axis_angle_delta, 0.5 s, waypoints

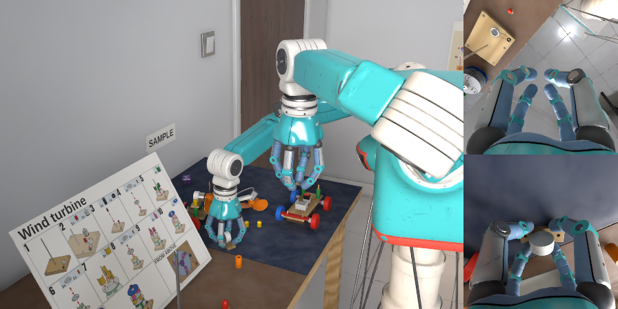R 481 55 13, 1 1 -100, -3 100 1, 29, tips 0 -22 123, 23 0 123, 0 21 123, -23 0 123. L 268 321 327, 1 0 -100, -22 -97 0, 18, tips 0 16 123, 16 0 124, 0 -16 123, -16 0 124. Base. Camera 163 1103 689, 25 -89 -37, -96 -27 -1

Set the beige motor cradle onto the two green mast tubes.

right position: -0.6 -0.8 3.0; rotation: 0.02 0.08 -1.00 4.3; gripper: 1.3; thumb: 0.0 0.6 -0.2; index: -0.7 0.0 -0.3; middle: 0.0 -0.8 -0.3; ring: 0.9 0.0 -0.3
left position: 0.0 0.0 0.0; gripper: 1.8; thumb: 0.0 0.0 0.0; index: 0.0 0.0 0.0; middle: 0.0 0.0 0.0; ring: 0.0 0.0 0.0
base: 0.0 0.0 0.0
